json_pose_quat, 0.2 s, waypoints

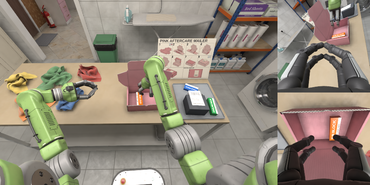R 566 -84 939, 26 3 -97, 0 100 3, 50, tips 18 -33 147, 18 33 147, -18 33 146, -18 -33 146. L 534 216 1020, 48 -81 -35, -80 -25 -54, 0, tips 18 6 146, 18 -7 146, -18 -6 146, -18 7 146. Base. Head -3 52. Camera 109 -2 1506, 62 -4 -78, -6 -100 0
{"right": {"position": [0.566, -0.084, 0.939], "rotation": [0.129, 0.003, 0.992, 0.015], "gripper": 0.050, "thumb": [0.018, -0.033, 0.147], "index": [0.018, 0.033, 0.147], "middle": [-0.018, 0.033, 0.146], "ring": [-0.018, -0.033, 0.146]}, "left": {"position": [0.534, 0.216, 1.020], "rotation": [0.120, 0.558, -0.601, 0.559], "gripper": 0.000, "thumb": [0.018, 0.006, 0.146], "index": [0.018, -0.007, 0.146], "middle": [-0.018, -0.006, 0.146], "ring": [-0.018, 0.007, 0.146]}, "base": [0.000, 0.000, 0.000], "head": [-0.056, 0.900]}

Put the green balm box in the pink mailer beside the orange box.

{"right": {"position": [0.555, -0.141, 0.939], "rotation": [0.111, 0.014, 0.993, 0.027]}, "left": {"position": [0.533, 0.215, 1.021], "rotation": [0.119, 0.559, -0.601, 0.559], "thumb": [0.018, 0.003, 0.145], "index": [0.018, -0.004, 0.144], "middle": [-0.018, -0.003, 0.144], "ring": [-0.018, 0.004, 0.145]}}
